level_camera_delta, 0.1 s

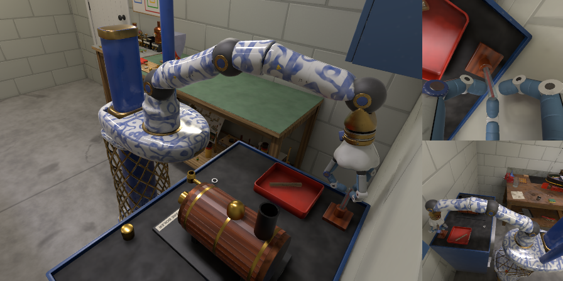R 368 444 439, 18 98 -13, 77 -22 -59, 18, tips 0 -17 133, 15 9 132, -14 8 133. Base. Camera 540, 3 57 82, 100 -5 0

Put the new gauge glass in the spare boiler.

R500500500500500500492t500504500i496498500m504497500 B500500500
